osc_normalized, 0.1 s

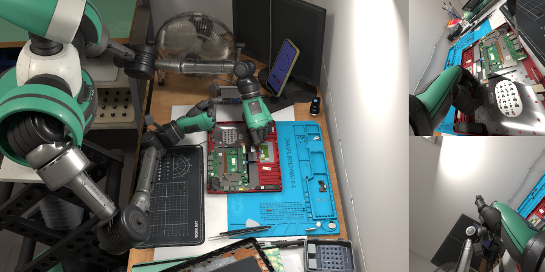R 437 106 215, 46 82 35, 85 -52 12, 0, tips 54 100 77, 23 46 56, 5 44 53, -12 42 47, -29 40 44. L 547 111 10, 1 -1 -100, -26 96 -2, 1, tips 18 -35 107, 18 -59 108, 6 -43 74, -10 -40 66, -22 -39 60. Base. Camera 439 -1183 1246, -2 73 -68, 100 -3 -6

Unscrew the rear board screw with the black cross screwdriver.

[-0.023, 0.005, 0.000, -0.003, -0.001, 0.114, 1.00, 0.000, 0.000, 0.000, 0.000, 0.000, 0.000, 0.000, 0.000, 0.000, 0.000, 0.000, 0.000, 0.000, 0.000, 0.000, 0.000, 0.000, 0.000, 0.000, 0.000, 0.000, 0.97, 0.000, 0.000, 0.000, 0.000, 0.000, 0.000, 0.000, 0.000, 0.000, 0.000, 0.000, 0.000, 0.000, 0.000, 0.000, 0.000, 0.000, 0.000]
